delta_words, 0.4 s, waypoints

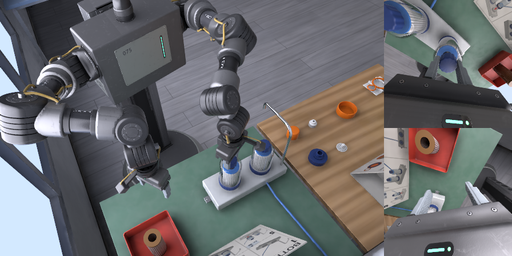R -176 816 392, 0 100 0, -86 0 51, 80. L 64 846 494, 0 100 0, -60 0 -80, 38. Camera 1056, -6 80 60, 100 8 0

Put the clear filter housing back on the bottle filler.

R right 1 up 1 away 2 tipaway 0 L down 6 cw 9 close 38
